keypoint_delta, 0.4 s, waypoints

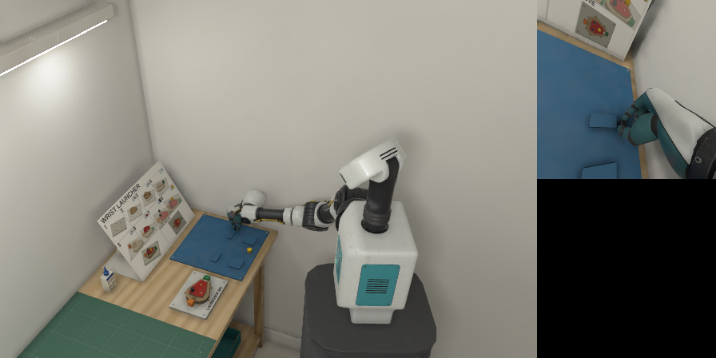R -131 1434 1596, 0 100 -1, -69 0 72, 2, tips 15 34 124, 16 57 126, 7 43 71, -10 40 63, -21 39 57. Base. Camera 1450, 0 59 80, 100 -1 0

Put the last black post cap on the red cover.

R488461456498500504503500496t501511497i502488496m500500496r500500496l500500497 B500500500
